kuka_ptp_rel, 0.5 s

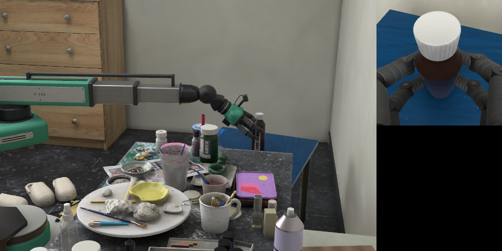R joints 38 148 144 1 -36 89, 818 -592 553, 64 -49 -59, -61 -80 0, 38, tips 19 -27 146, 18 27 146, -18 27 146, -18 -26 145. Torso joints 367. Camera -488 -2069 1247, 52 79 -32, 83 -55 0

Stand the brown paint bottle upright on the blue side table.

PTP_REL {A1 -0.05, A2 -0.3, A3 -0.3, A4 -0.06, A5 0.11, A6 0.08}
GRIP(45.5)
SET_thumb({thumb_x 0.8, thumb_y -18.1, thumb_z 4.3})
SET_index({index_x 0.0, index_y 22.6, index_z 6.1})
SET_middle({middle_x 0.0, middle_y 23.8, middle_z 5.7})
SET_ring({ring_x 0.0, ring_y -22.6, ring_z 5.5})
